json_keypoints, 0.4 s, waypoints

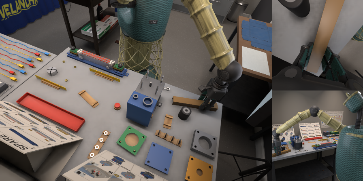R 853 117 32, 0 0 -100, -95 33 0, 37. Base. Camera 1212 -364 668, -60 18 -78, 19 98 8
{"arm": {"points": [853.0, 117.2, 152.1, 879.5, 107.4, 32.1, 825.8, 126.0, 32.2]}, "base": [0.0, 0.0, 0.000]}

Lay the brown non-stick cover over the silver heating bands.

{"arm": {"points": [853.4, 117.8, 151.9, 862.0, 114.3, 31.9, 843.1, 120.9, 32.0]}, "base": [-0.2, 0.1, 0.000]}
